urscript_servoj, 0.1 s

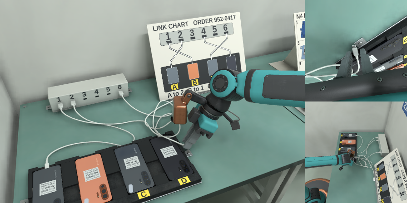R joints -28 -18 130 30 57 -56, 404 284 852, 0 47 -88, -94 31 17, 20. Camera -71 547 1433, 75 -23 -62, -30 -95 0
servoj([-0.4801, -0.3092, 2.2773, 0.5242, 0.9935, -0.9808])
rq_move(209)

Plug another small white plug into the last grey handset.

servoj([-0.4816, -0.3040, 2.2867, 0.5379, 0.9769, -0.9940])
rq_move(255)
